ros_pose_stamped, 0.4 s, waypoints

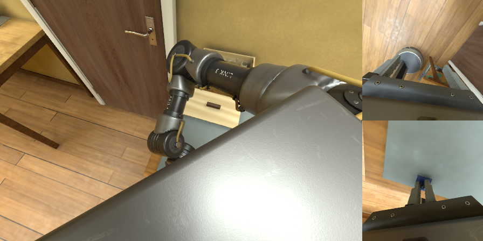R 227 -103 33, 0 0 -100, -24 -97 0, 12. L 411 371 318, 0 0 -100, 84 -54 0, 110. Base. Head -30 62. Camera 106 -32 740, 41 -23 -88, -50 -87 0
right_pose: {position: {x: 0.2274, y: -0.1033, z: 0.0328}, orientation: {x: -0.992, y: 0.123, z: -0.001, w: 0.000}}
right_gripper: {position: 0.0118}
left_pose: {position: {x: 0.4113, y: 0.3711, z: 0.3177}, orientation: {x: 0.878, y: 0.479, z: -0.001, w: 0.000}}
left_gripper: {position: 0.1100}
base: {forward: 0.0000, left: 0.0000, turn_left: 0.000}
head: {pan: -0.522, tilt: 1.082}

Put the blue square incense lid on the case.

right_pose: {position: {x: 0.2313, y: -0.1089, z: 0.0551}, orientation: {x: -0.992, y: 0.124, z: -0.001, w: 0.001}}
right_gripper: {position: 0.0068}
left_pose: {position: {x: 0.4112, y: 0.3708, z: 0.3179}, orientation: {x: 0.878, y: 0.479, z: 0.000, w: 0.000}}
